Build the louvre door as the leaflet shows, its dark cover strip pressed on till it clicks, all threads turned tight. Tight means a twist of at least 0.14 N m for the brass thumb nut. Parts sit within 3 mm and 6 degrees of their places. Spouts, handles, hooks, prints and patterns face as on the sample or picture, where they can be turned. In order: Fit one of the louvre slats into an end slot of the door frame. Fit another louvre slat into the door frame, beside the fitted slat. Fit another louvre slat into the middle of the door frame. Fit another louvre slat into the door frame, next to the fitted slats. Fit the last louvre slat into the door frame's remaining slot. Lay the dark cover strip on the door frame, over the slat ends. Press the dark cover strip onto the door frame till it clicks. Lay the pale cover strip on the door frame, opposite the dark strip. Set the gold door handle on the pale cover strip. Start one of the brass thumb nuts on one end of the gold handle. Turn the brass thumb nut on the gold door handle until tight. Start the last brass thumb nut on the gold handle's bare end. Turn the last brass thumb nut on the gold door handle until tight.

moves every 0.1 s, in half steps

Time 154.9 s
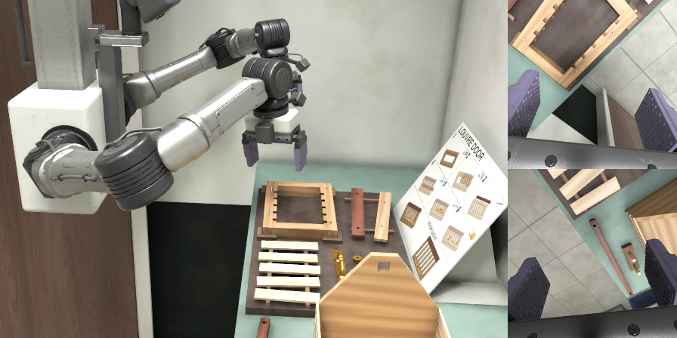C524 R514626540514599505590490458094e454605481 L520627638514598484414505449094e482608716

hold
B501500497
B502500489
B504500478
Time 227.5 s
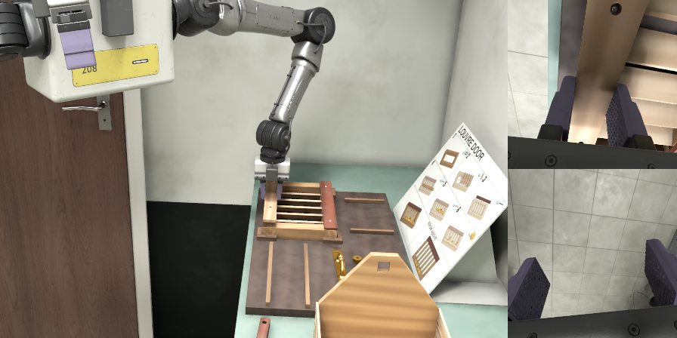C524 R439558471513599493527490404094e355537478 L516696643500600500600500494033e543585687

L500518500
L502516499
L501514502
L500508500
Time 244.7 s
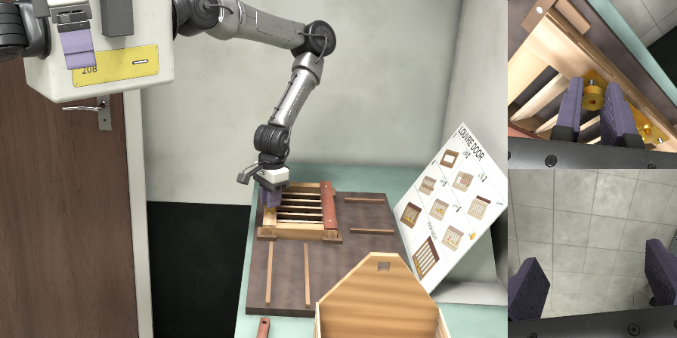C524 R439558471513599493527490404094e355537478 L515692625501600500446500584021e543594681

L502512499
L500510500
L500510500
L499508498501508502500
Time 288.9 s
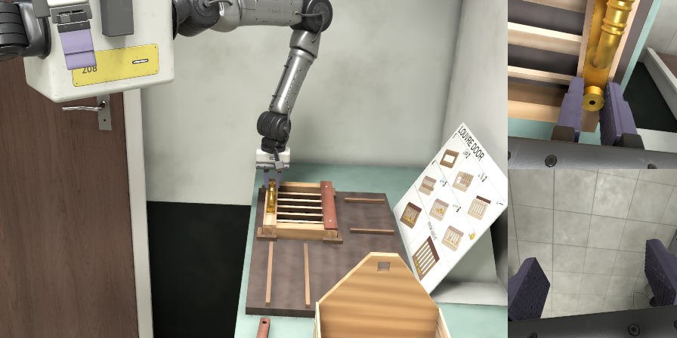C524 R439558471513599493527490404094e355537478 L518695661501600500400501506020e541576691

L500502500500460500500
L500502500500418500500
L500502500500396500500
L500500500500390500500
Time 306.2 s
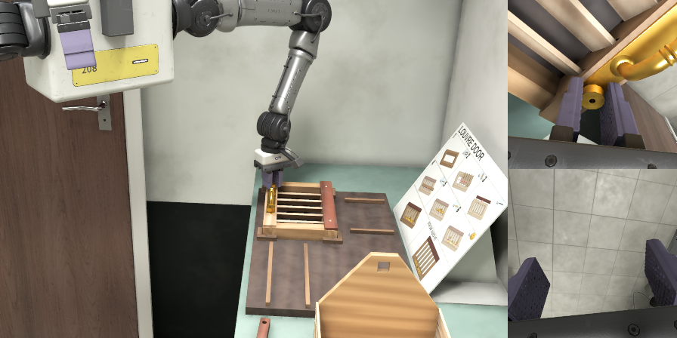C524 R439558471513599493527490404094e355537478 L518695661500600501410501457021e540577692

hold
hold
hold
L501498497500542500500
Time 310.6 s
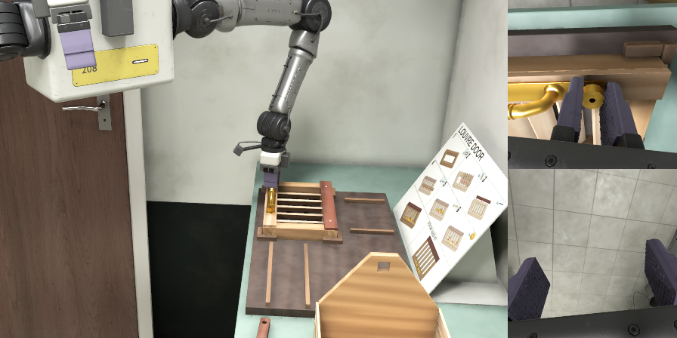C524 R439558471513599493527490404094e355537478 L518695661500600500537500593020e540576692

L501500497498612501504
L501500497498612501500
L501500497498610501500
L501500497498610501500
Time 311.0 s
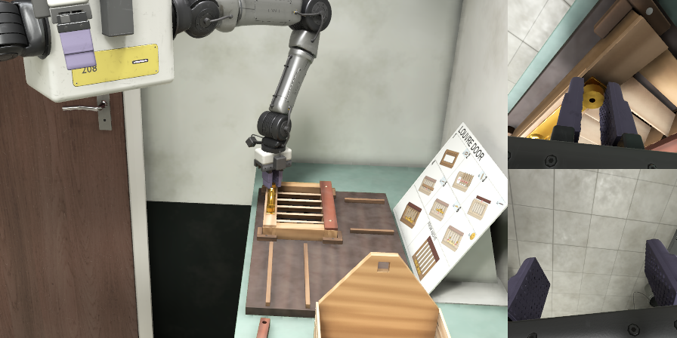C524 R439558471513599493527490404094e355537478 L518695661499600500593501538020e540576692

L501500497498610501500
L501500497500610500500
L501500497500612500500
L501500497498614501500
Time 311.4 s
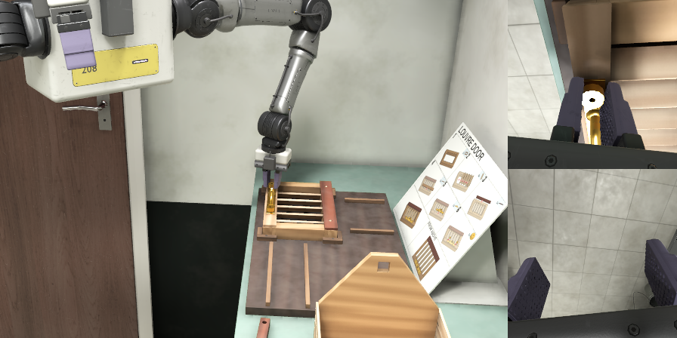C524 R439558471513599493527490404094e355537478 L518695661499600500592501461021e540576692

L502500499498612501500
L500500500500612500500
L502500499499614498490
L501500497500612500500
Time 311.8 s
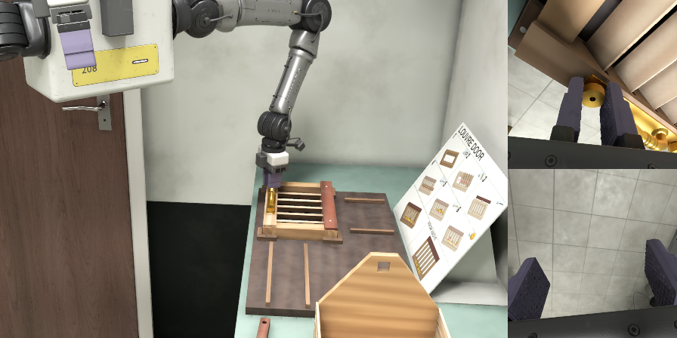C524 R439558471513599493527490404094e355537478 L518695661499600501535501406021e540576692

L502500499500612500500
L501500497498612501500
L501500497498612501500
L501500497500612500500
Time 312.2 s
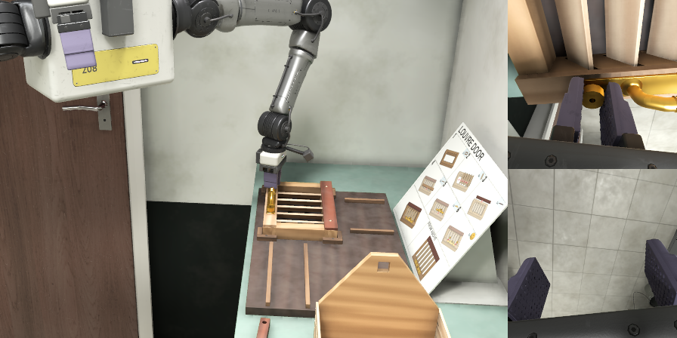C524 R439558471513599493527490404094e355537478 L518695661500600501458501409020e540576692

L499500498500612500504
L499500498498614501500
L499500498498608501500
L499500498500568500490
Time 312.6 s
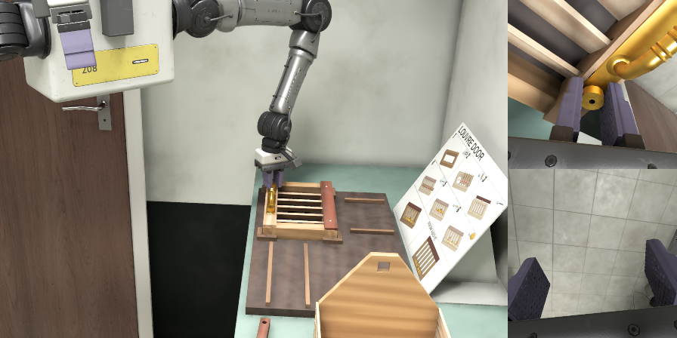C524 R439558471513599493527490404094e355537478 L518695661500600501407500464021e540577692

L498500501500526500500
L498500501500504500504
hold
hold
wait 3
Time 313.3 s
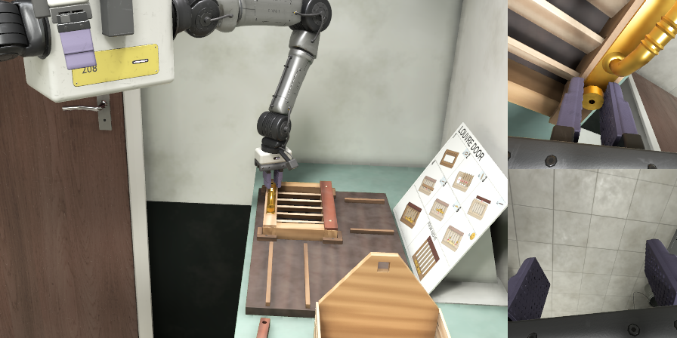C524 R439558471513599493527490404094e355537478 L518695661500600500405501468020e540577692

L500500500500542500500
L500500500500578500500
L500500500500564500500
hold
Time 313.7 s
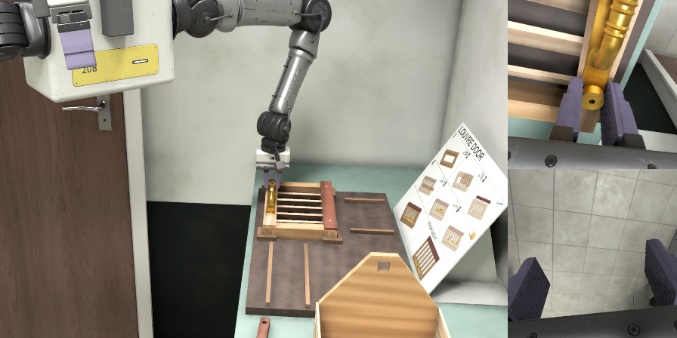C524 R439558471513599493527490404094e355537478 L518695661500600500400500505021e540577692

hold
hold
L500500500500544500500
L500500500500580500500
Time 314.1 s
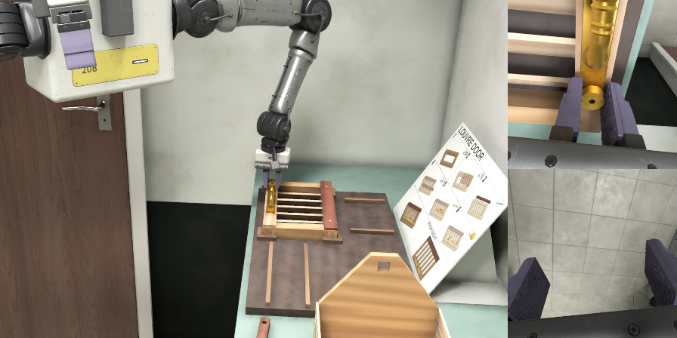C524 R439558471513599493527490404094e355537478 L518695661500600500403500525022e540577692

L502500499500564500500
hold
L502500499500504500500
hold
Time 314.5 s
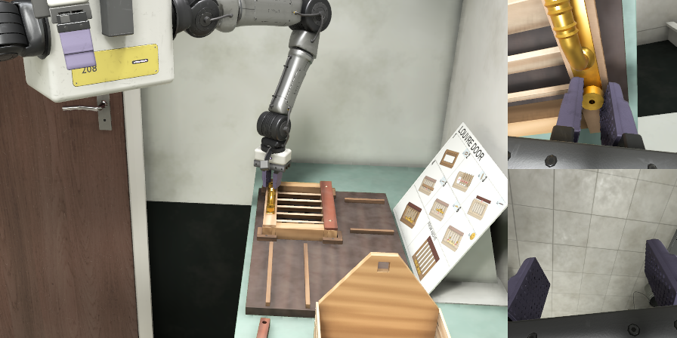C524 R439558471513599493527490404094e355537478 L518695661500600500410500543020e540577692

hold
L502500499500498500510
L502500499500498500507
hold
hold
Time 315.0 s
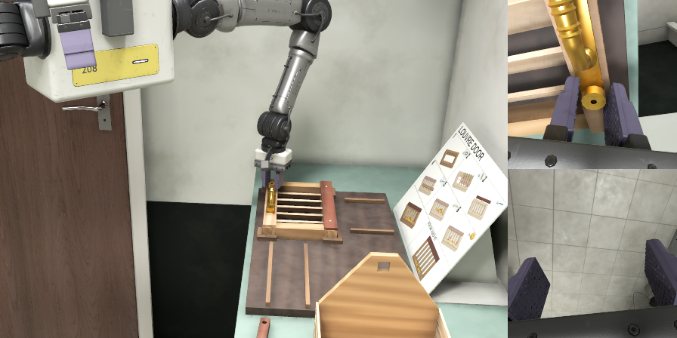C524 R439558471513599493527490404094e355537478 L518695661500600500410500543027e540577692

hold
hold
L500486500
L500470500
L501448502500498500500
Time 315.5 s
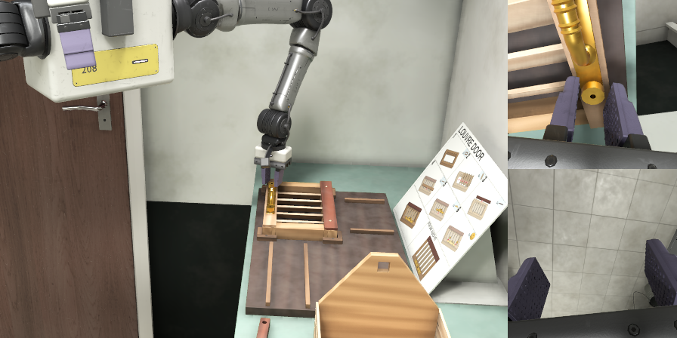C524 R439558471513599493527490404094e355537478 L518692661500600500410500543027e541574692

L501432502500494500540
L500424500500486500540
L500424500500476500540
L500428500500470500540
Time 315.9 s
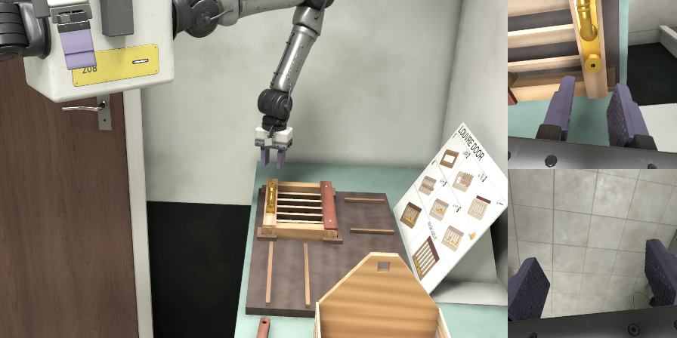C524 R439558471513599493527490404094e355537478 L518677661500600500406500533039e542558689

L500434500500468500500
L498450501500474500500
L498466501500482500500
L500482500
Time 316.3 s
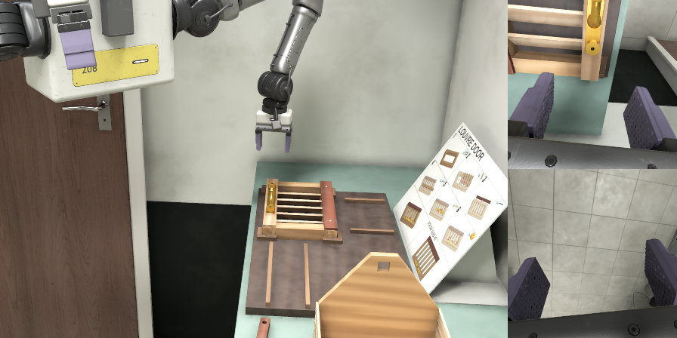C524 R439558471513599493527490404094e355537478 L518665661501600500401500515070e541546687

hold
hold
hold
hold
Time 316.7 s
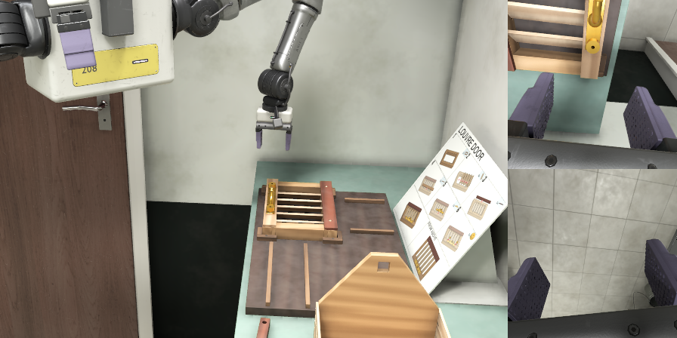C524 R439558471513599493527490404094e355537478 L518665661501600501401500514070e541545687

hold
hold
hold
hold
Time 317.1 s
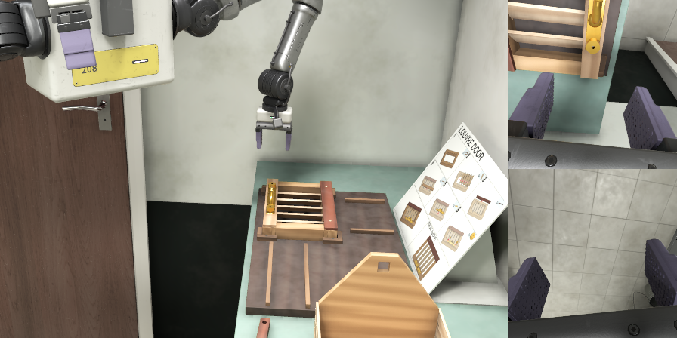C524 R439558471513599493527490404094e355537478 L518665661501600501401500514070e541545687

done
